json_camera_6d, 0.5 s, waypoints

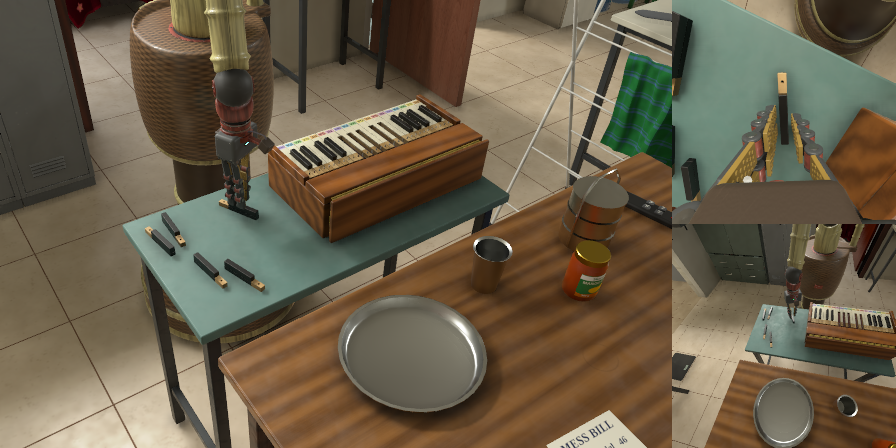R -220 -65 1516, -4 77 63, 48 -54 69, 19. Base. Camera 975, 4 -77 -64
{"arm": {"position": [-0.220, -0.065, 1.516], "rotation": [-0.874, -0.334, 0.353, 0.485, -0.539, 0.689], "gripper": 0.019}, "base": [0.000, 0.000, 0.000]}

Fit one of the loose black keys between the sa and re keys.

{"arm": {"position": [-0.220, -0.054, 1.526], "rotation": [-0.874, -0.334, 0.353, 0.484, -0.540, 0.688], "gripper": 0.019}, "base": [0.000, 0.000, 0.000]}
